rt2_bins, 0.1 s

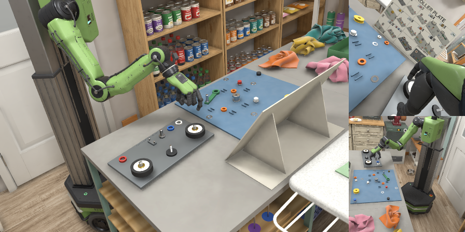R 589 -309 99, 0 0 -100, 87 -49 1, 40, tips 15 9 118, 15 86 121, 6 43 74, -10 40 66. Base. Camera 789 -1379 760, -20 82 -54, 98 17 -12

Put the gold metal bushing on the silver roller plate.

0 124 144 128 129 128 140 185 128 132 127 128 127 128 128 128 128 128 128 128 128 128 128
